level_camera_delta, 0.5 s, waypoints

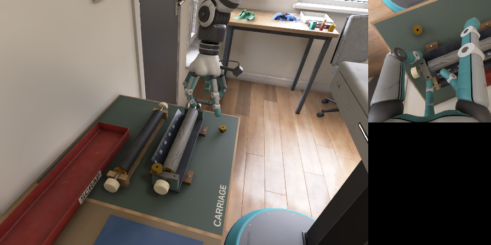R 74 395 622, -5 98 -20, -100 -6 -4, 59, tips 0 -38 147, 99 -33 140, 20 27 146, -24 32 147, -100 -33 140. Base. Camera 495, 3 61 79, 100 -4 0

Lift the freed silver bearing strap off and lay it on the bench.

R571529461500500500484t500508498i506498495m498496499r505492498l500500500 B500500500
